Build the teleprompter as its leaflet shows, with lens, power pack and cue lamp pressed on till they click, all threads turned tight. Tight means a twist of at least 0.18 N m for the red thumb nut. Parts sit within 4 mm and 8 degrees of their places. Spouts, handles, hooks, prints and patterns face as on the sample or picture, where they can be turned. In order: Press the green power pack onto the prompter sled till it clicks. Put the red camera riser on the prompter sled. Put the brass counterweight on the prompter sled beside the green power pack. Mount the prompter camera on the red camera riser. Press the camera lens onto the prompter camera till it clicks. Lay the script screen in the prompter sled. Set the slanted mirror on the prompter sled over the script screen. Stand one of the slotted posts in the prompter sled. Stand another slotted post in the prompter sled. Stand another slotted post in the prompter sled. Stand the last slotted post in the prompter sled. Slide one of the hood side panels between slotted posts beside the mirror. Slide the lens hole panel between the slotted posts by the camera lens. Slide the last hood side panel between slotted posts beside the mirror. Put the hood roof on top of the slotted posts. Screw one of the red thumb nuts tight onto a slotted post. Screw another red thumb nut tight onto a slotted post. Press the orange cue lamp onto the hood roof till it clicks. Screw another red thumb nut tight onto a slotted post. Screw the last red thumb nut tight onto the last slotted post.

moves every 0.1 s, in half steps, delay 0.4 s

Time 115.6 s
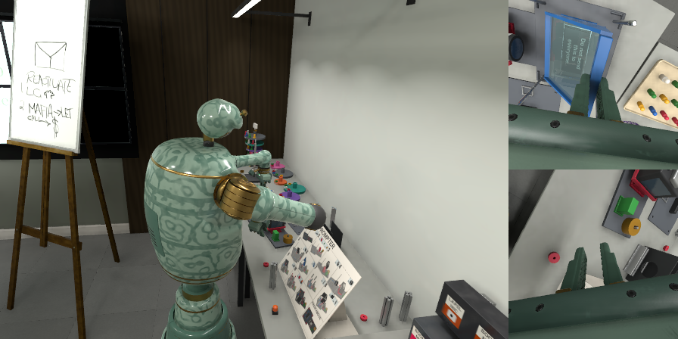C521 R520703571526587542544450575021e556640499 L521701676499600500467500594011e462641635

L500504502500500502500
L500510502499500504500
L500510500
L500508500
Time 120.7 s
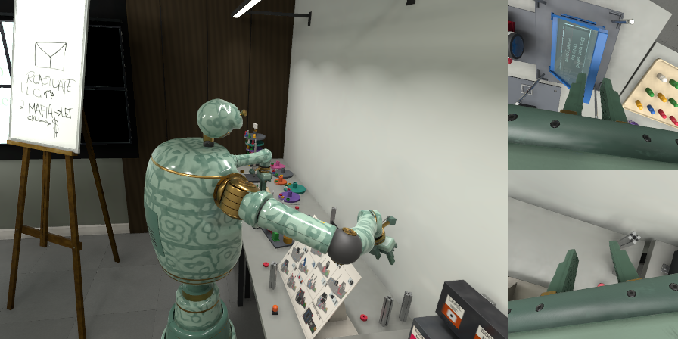C521 R631686498549585521559486420045e563624430 L521698677498600500466499594021e463640635

R541540472507520505500
R526534484504512501500
R511520494
hold
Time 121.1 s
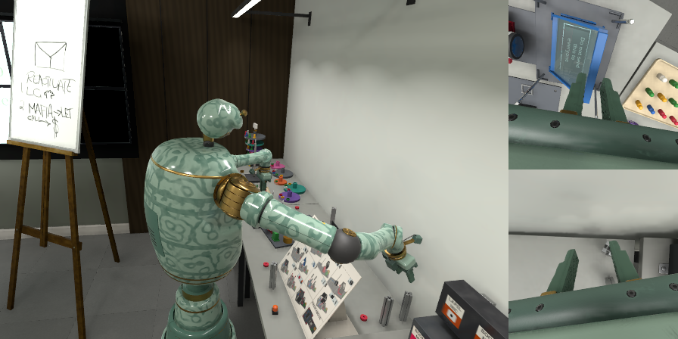C521 R647695488548586516538496408045e565628437 L521698677498600500466499594021e463640635

hold
hold
hold
hold
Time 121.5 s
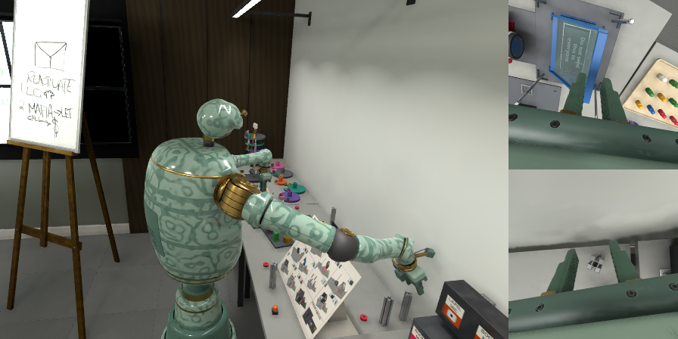C521 R653702483547587514529500404045e566632444 L521698677498600500466499594021e463640635

R500498502
hold
hold
hold
R498498498500508500500
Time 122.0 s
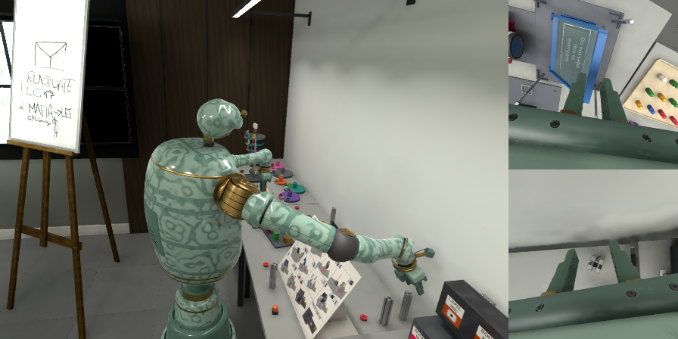C521 R653702484548587514529500404045e566632444 L521698677498600500466499594021e463640635

R498496498500516500500
R496494499500522500500e504488503
R494494497500526500500
R494492497500532500500
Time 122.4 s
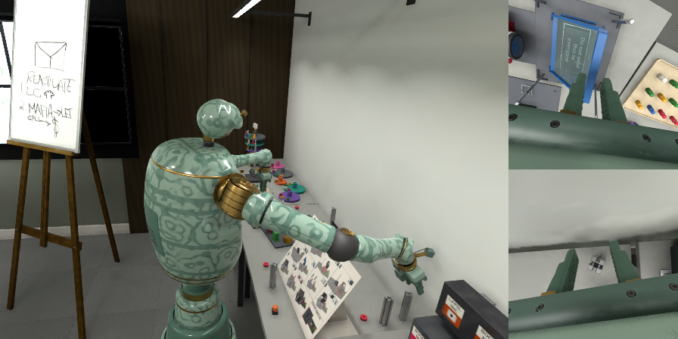C521 R653702484548587514528500404045e566632444 L521698677498600500466499594021e463640635

R494492497500534500500
R494492497500536500500
R492492497500536500500
R492494497498532500500
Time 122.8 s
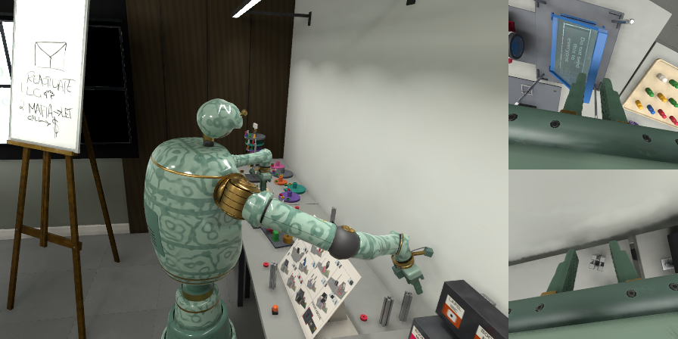C521 R652701483550587505511500401045e566630445 L521698677498600500466499594021e463640635

R494500497498528502500
R496510497500524502500
R496518499500518500500
R496514499
